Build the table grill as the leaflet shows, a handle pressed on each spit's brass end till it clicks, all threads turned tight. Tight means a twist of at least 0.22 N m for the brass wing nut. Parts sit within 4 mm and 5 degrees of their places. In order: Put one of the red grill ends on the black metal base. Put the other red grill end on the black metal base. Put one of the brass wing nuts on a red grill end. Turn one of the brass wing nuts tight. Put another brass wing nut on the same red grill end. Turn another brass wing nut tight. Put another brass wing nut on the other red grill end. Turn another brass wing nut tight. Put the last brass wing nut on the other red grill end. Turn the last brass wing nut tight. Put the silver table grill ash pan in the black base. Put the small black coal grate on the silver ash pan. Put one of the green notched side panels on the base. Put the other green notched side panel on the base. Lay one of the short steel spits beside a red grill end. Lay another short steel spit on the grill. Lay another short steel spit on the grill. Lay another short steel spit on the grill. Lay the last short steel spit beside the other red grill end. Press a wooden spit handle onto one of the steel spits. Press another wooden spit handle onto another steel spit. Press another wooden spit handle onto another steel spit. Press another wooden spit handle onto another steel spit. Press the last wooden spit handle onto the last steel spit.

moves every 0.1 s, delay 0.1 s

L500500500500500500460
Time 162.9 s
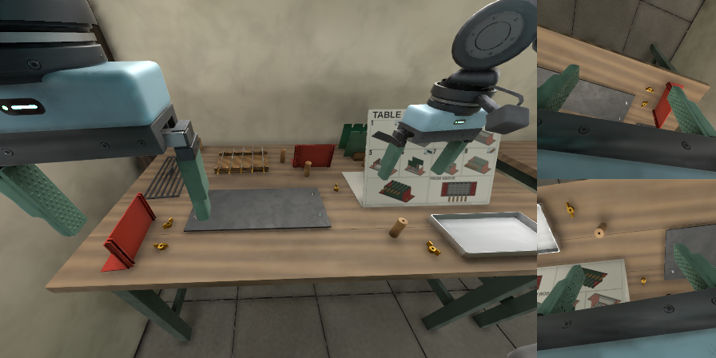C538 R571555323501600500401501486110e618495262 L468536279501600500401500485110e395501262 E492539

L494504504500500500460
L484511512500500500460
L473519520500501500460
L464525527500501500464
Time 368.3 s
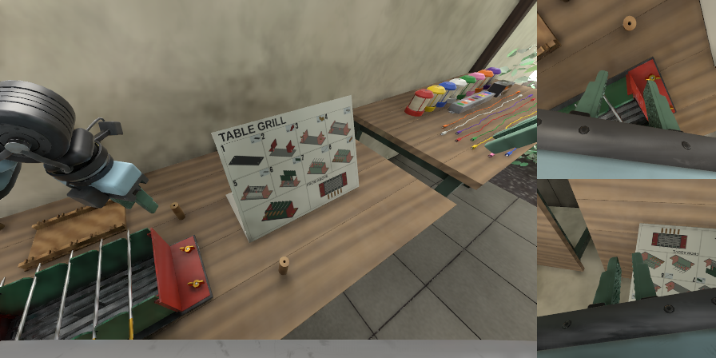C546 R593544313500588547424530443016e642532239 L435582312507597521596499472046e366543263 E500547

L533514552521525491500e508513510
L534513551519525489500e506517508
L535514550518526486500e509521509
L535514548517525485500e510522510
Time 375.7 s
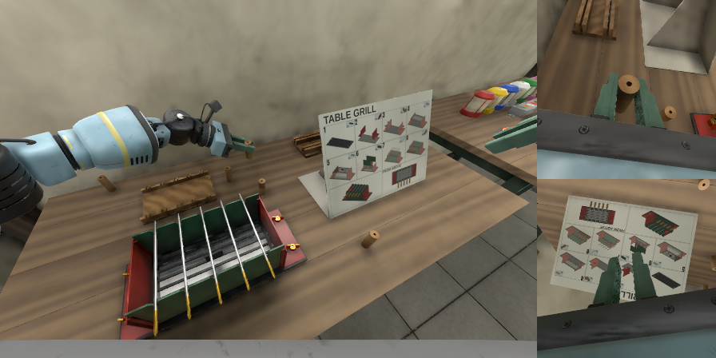C546 R593544313500588547424530443016e640532239 L488587369585546526530500405021e396546291 E500547

B489525507
B490522506
B492518506
B494514505
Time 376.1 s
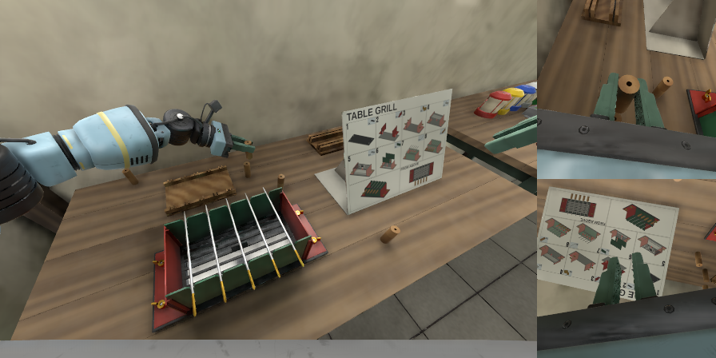C546 R593544313500588547424530443016e641532239 L488587369585546526530500405021e397546291 E500547

B496509503
B498504501
hold
hold
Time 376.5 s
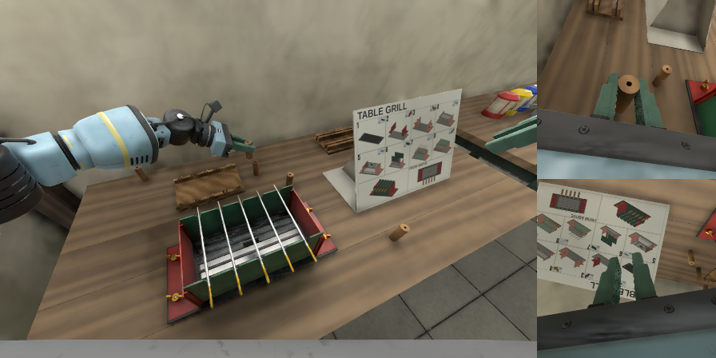C546 R593544313500588547424531443016e642532239 L488587369585546526530500405021e398546292 E500547

hold
hold
R498501499500498500500 L500499498
R490509497501490499500 L502493489497496503500
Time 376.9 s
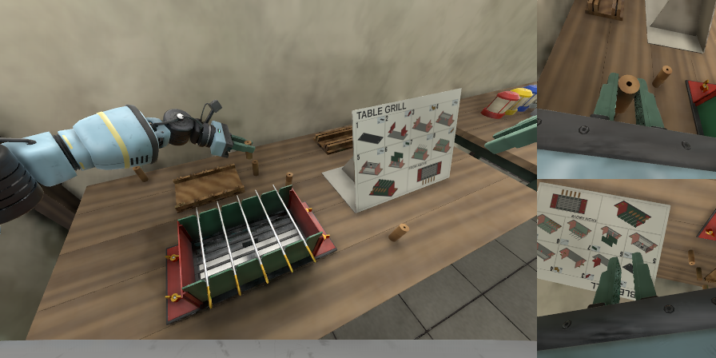C546 R593544313500588547424530443016e642532239 L488587369584547526530500405021e398546292 E500547

R481518494501481499500 L503487479494493507500
R474523491502473499500 L503481470492490510500
R471526490503470499500 L503479465490488511500
R468528489503468499500 L504478462488487511500e510430485
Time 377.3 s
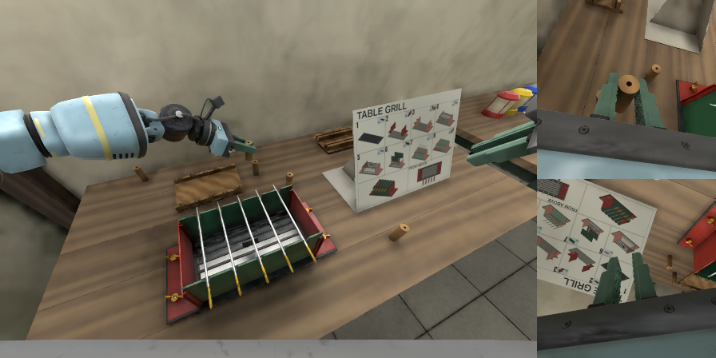C546 R584552310486587547446533423016e643536235 L489581359576558531541495409021e396522288 E500547

R468529488503467499500 L506481460487487510500e517437483
R466529488503466499500 L509483457486487510500e527436480
R462529488504462500500 L512485451484485511500e535438477
R459529489504459501500 L516489446482483511500e535450478
